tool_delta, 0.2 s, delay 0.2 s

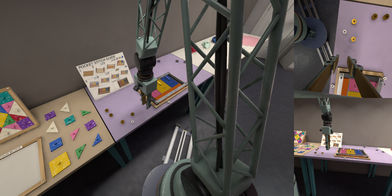R -7 598 487, 1 100 1, -61 0 79, 38. Base. Head -13 48. Camera 705, 0 74 67, 100 0 0

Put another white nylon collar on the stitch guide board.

R596494506500502500500 B500500500
